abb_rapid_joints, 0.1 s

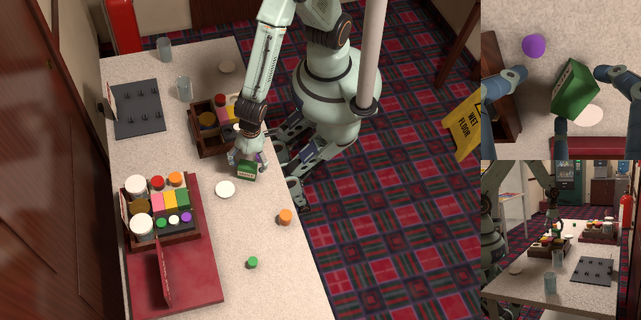R joints -42 25 117 -11 32 -10, 299 293 70, 0 0 -100, 48 88 0, 83, tips 0 -50 146, 43 25 147, -43 25 146. Torso joints 255. Base. Camera 502 1058 1260, -12 -54 -83, -97 23 0
MoveAbsJ [-42.2,25.1,117.1,-11.0,31.6,-10.3], vmax, fine, tool0;
g_MoveTo 83.3;
Set_thumb [0.0,-49.9,146.2];
Set_index [42.9,24.7,146.6];
Set_middle [-43.1,24.8,146.4];
Set_torso [255.0];
Set_base [0.0,0.0,0.0];

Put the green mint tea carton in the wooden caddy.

MoveAbsJ [-42.1,25.3,116.6,-10.9,31.9,-10.5], vmax, fine, tool0;
g_MoveTo 83.6;
Set_thumb [0.0,-50.1,146.2];
Set_index [43.6,25.4,146.6];
Set_middle [-43.1,25.1,146.2];
Set_base [0.1,0.0,0.0];
